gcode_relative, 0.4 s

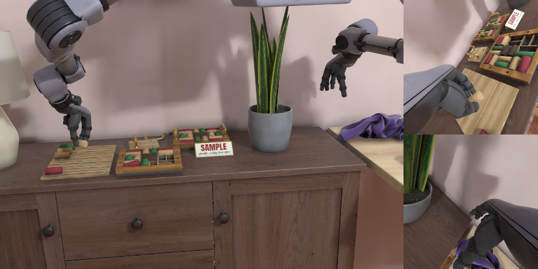R 301 -328 185, 0 1 -100, 100 0 0, 96, tips 15 -12 123, 26 105 124, 5 106 125, -16 106 122, -40 102 103. L 340 508 100, 2 8 -100, -79 61 3, 17, tips 15 -30 124, 22 -61 125, 5 -61 125, -12 -41 57, -27 -39 53. Base. Camera -1003 505 499, 92 -26 -29, -28 -96 -3

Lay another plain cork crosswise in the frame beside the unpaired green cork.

T2 G91 G1 X-19.5 Y-53.5 Z4.8 A2.5 B0.3 C-15.9 S1.8
T2 M100 (ring) -0.2 -1.7 -1.5
T2 M100 (little) -0.2 -0.8 -1.7
